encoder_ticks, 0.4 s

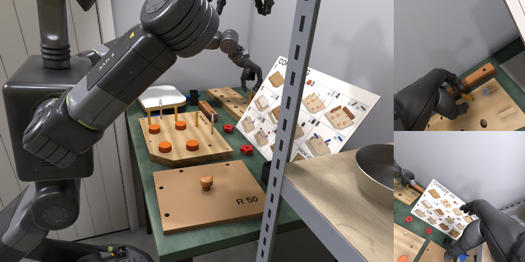R joints 140 18 -77 68 -90 106 -129, 492 -77 433, 0 0 -100, 100 0 0, 96, tips 15 -12 123, 21 106 124, 4 106 125, -13 107 122, -28 104 102. L joints 115 29 -112 59 89 -56 37, 716 238 100, 0 0 -100, -100 -5 0, 32, tips 15 -23 124, 24 -68 126, 6 -70 125, -10 -40 66, -22 -39 60. Torso joints 209. Base. Camera 159 -761 492, 27 84 -47, 95 -30 1
3646,2253,1167,2824,1026,3250,579,96,15,-12,123,21,106,124,4,106,125,-13,107,122,-28,104,102,3354,2378,776,2721,3057,1414,2468,32,15,-23,124,24,-68,126,6,-70,125,-10,-40,66,-22,-39,60,209,0,0,2048

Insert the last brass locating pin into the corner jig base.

3648,2253,1167,2823,1027,3250,579,96,15,-12,123,21,106,124,4,106,125,-13,107,122,-28,104,102,3343,2377,751,2730,3056,1441,2484,20,15,-27,125,24,-61,125,6,-62,125,-10,-40,65,-21,-39,60,209,0,0,2048
